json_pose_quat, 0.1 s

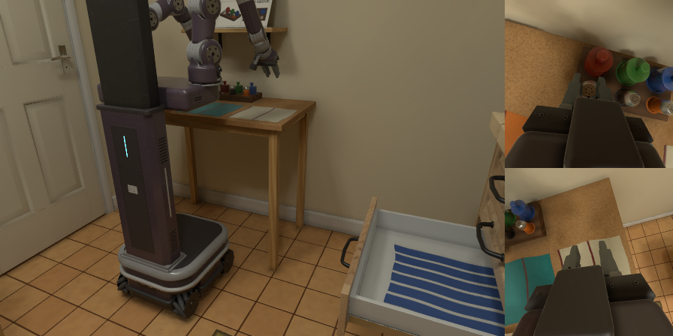R 451 -300 954, 64 -4 -77, -7 -100 -1, 38. L 612 102 870, 65 7 -76, 10 -100 -1, 32. Base. Camera -1068 -939 1167, 83 41 -38, 44 -90 -2
{"right": {"position": [0.451, -0.300, 0.954], "rotation": [0.009, 0.939, -0.035, 0.342], "gripper": 0.038}, "left": {"position": [0.612, 0.102, 0.870], "rotation": [0.022, -0.937, -0.043, -0.347], "gripper": 0.032}, "base": [0.000, 0.000, 0.000]}

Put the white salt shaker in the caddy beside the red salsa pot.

{"left": {"position": [0.616, 0.092, 0.869], "rotation": [0.014, -0.937, -0.034, -0.346], "gripper": 0.028}}
